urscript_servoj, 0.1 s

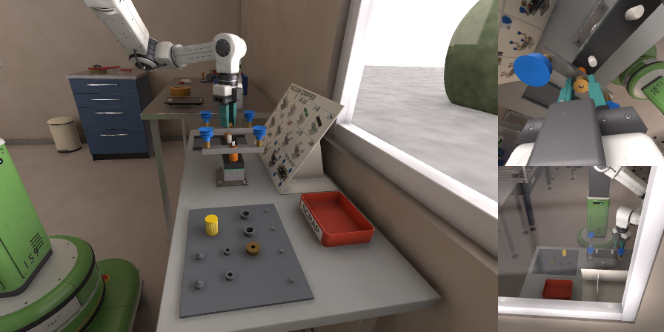R joints -92 58 99 120 -58 -99 13, 630 126 165, 0 0 -100, -66 -75 0, 29. Torso joints 561. Base. Camera 564 -649 395, 16 88 -45, 99 -16 3
servoj([-1.6025, 1.0099, 1.7340, 2.0986, -1.0065, -1.7202, 0.2262])
rq_move(177)
set_torso([0.561])
set_base([0.000, 0.000, 0.0000])

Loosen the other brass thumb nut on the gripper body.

servoj([-1.6140, 0.9826, 1.7199, 2.1026, -0.9894, -1.7464, -0.2175])
rq_move(255)
set_base([0.000, 0.000, 0.0001])
